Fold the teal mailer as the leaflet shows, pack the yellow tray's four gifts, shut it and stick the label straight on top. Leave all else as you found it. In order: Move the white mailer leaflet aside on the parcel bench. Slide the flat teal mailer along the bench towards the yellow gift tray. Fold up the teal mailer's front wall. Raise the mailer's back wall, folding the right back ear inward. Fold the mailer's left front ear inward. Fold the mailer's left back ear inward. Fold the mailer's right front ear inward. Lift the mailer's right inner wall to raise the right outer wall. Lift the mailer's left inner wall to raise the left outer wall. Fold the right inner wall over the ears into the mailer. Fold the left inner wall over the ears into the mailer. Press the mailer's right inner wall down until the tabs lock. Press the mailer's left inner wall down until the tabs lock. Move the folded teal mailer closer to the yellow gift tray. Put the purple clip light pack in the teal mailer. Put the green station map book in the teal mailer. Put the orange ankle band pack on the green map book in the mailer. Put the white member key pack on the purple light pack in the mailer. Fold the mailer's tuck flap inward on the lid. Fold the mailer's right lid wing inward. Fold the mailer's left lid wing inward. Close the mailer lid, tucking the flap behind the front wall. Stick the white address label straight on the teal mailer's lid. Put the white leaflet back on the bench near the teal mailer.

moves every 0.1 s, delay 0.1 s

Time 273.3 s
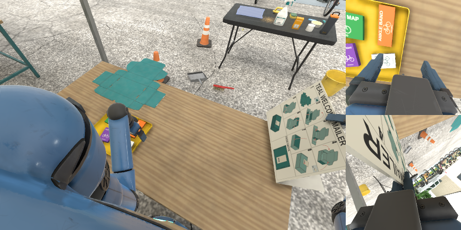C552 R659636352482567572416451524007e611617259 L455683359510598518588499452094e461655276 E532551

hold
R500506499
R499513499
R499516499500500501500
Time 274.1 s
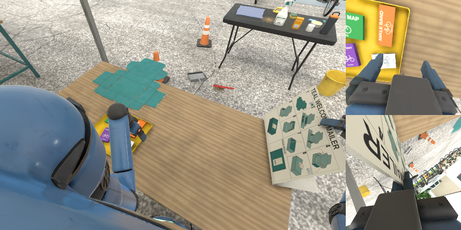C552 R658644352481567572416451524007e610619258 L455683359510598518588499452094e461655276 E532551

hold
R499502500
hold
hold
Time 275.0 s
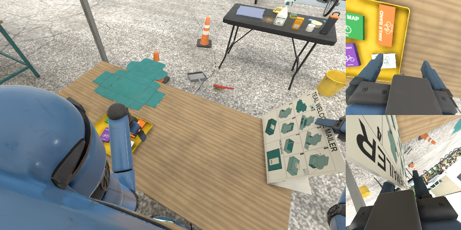C552 R658647352481567572416451524044e610620258 L455683360510598518588499452094e461655276 E532551

R507476476500500499500 L542490546504469495460
R504479481500499498500 L542490547505468494460
R498482493499495493500 L542490547506469493460
R490486507498491485460 L542491547506470491460
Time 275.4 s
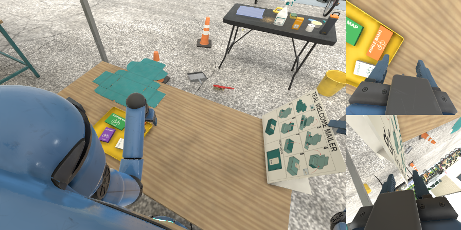C552 R661637342483567572415453524044e611622254 L472679379507596528600495495060e464653289 E532551

R481492523497487476460 L542491547507470490460
R473500535496483470460 L542490547507471489460
R467511541495480466460 L542490547507472487463
R465522542494478465500 L542490548508473486500
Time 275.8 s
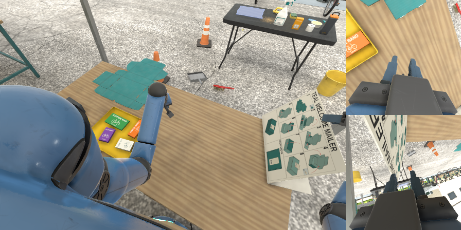C552 R653634351493574567401485507026e605622260 L491675400504592539590479538023e471648303 E532551

R464531539493478466500 L543489547508474484500
R465536536492478467500 L543488546507475483500
R467539534491477467500 L543489546507476482500
R468541533490476467500 L543489546507477480500
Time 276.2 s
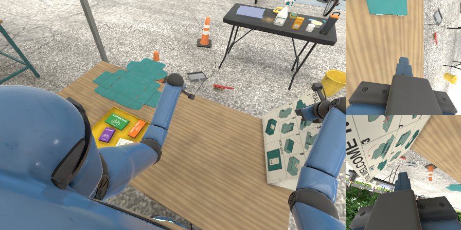C552 R638647369513580559411535472000e590625269 L510671420507586551561456566000e480639317 E532551

R468540533489476467500 L543489546506478479500
R469535531489478469500 L540489543505480480500
R480520519494486481500 L525493526504488487500
R494505505 L508497508
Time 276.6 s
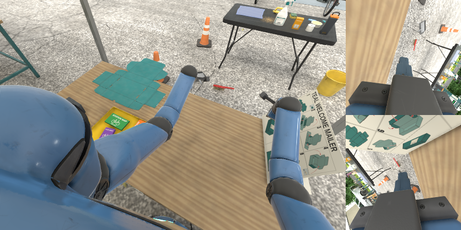C552 R623664383532578554454563437000e578623276 L528666441512578561520438576000e490623331 E532551

R501499498500500500500
hold
hold
hold
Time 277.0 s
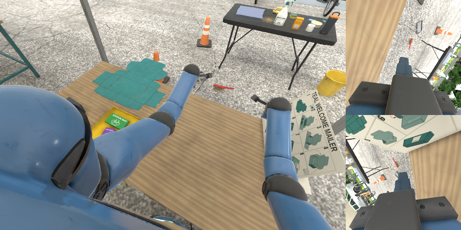C552 R621665385534577554460564435000e577623277 L530666443513576563515436575000e491622333 E532551

hold
R500501501 L500500501
R501501501 L500500501
hold
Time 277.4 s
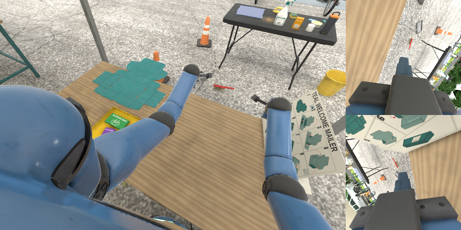C552 R622666385534577554460564435000e577623277 L530666443513577563516436575000e491621332 E532551

hold
hold
hold
B500501500
B500505500
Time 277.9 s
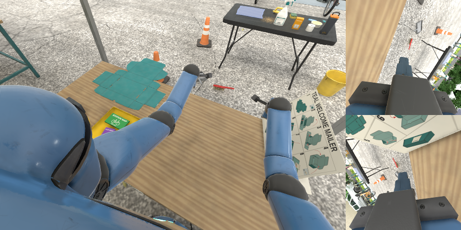C552 R622666385534577554460564435000e577622277 L530666443513576563516436575000e491621332 E532551

B500511500
B500518501
B500524502
B500530502
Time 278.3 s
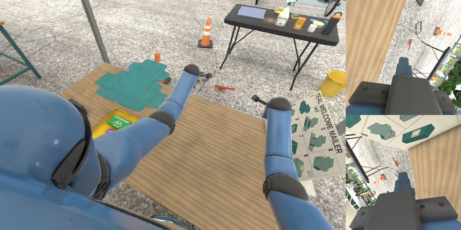C552 R621666386534577555459564435000e577622277 L530666444513576563516435575000e491621333 E532551

B500534502
B500538502
B500543502
B500548502
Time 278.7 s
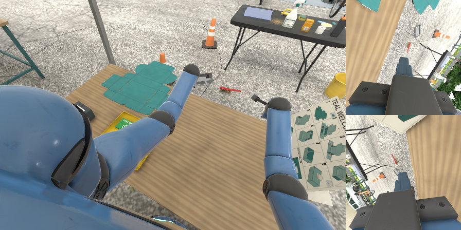C552 R622666385534577554460564435000e579622276 L530666443513576563516436575000e493621331 E532551

B500551502
B499554503
B499557504
B500559503
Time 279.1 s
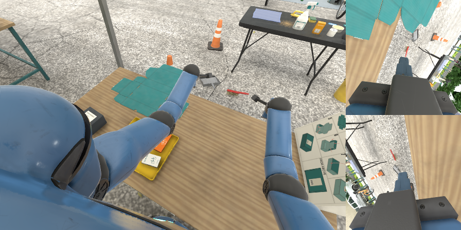C552 R622666385534577554460564435000e580622275 L530666443513576563516436575000e494621331 E532551

B500561503
B500562503
B500563503
B500564503
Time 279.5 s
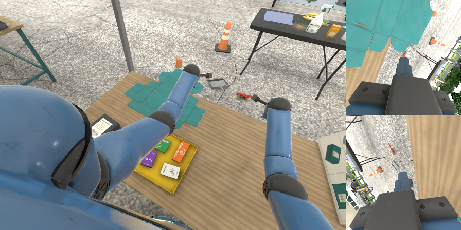C552 R622666385534577554460564435000e580622275 L530666443513576563516436575000e494621331 E532551

B499563504
B499562504
B500560503
B500558503
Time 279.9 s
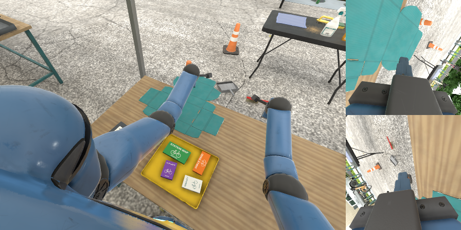C552 R622666385534577554460564435000e580622275 L530666443513576563515436575000e494621331 E532551

B500555503
B500552503
B500549502
L500499499 B500545502
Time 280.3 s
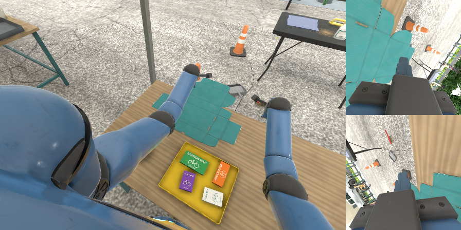C552 R622666385534577554460564435000e579622276 L530666443513576563516436575000e494621331 E532551

B500541502
B500536503
B500531502
B500525501
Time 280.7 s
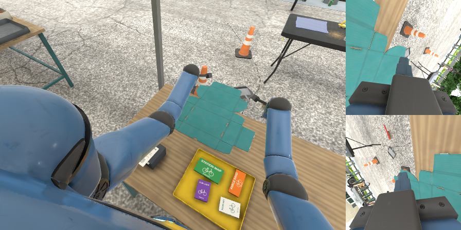C552 R622666385534577554460564435000e579622276 L530666443513576563515436575000e493621331 E532551

B500519501
B500514501
B500508500
hold
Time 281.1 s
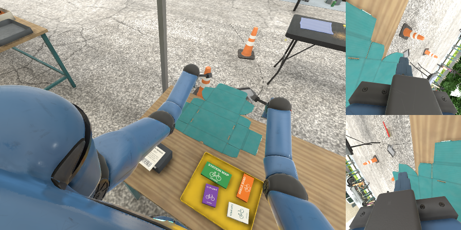C552 R622666385534577554460564435000e578622277 L530666443513576563515436575000e492621332 E532551

hold
hold
R500502499 L500502499
R499508500e500508500 L499508500e500508500
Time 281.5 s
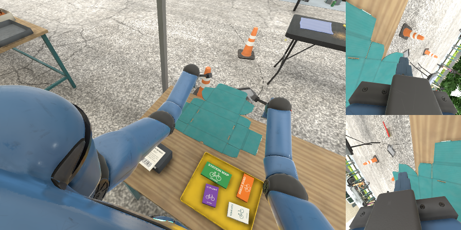C552 R622666385534577554460564435000e576622278 L530666443513576563516435575000e490621333 E532551

R499515501e500516500 L499516501e500517500
R500521501e500521500 L500522500e500521500
R500525500e500521500 L500525500e500521500
R501524499e500520500 L500523500e500520500
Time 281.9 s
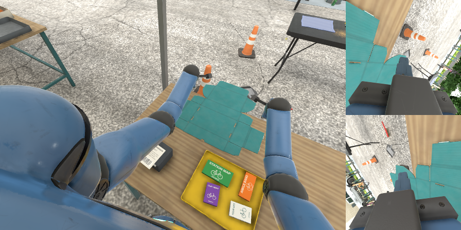C552 R622667385534577554460564435000e577621277 L530667443513576563516436575000e491620332 E532551

R500521499e500520500 L500520500e500519500
R500518500e500519500 L500518499e500519500
R499518500e500519500 L500518499e500520500
R500518500e500520500 L500519500e500520500
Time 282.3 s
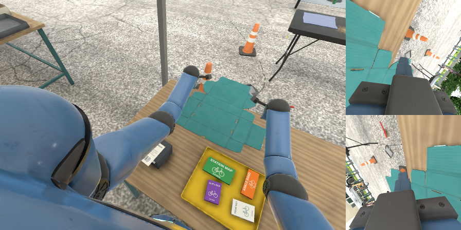C552 R622668385534577554460564435000e577621277 L530668443513576563516436575000e491620333 E532551

R500518500e500520500 L500518500e500520500
R500519500e500520500 L500518500e500520500
R500517500e500520500 L500517500e500520500
R500513499e500520500 L500513500e500520500
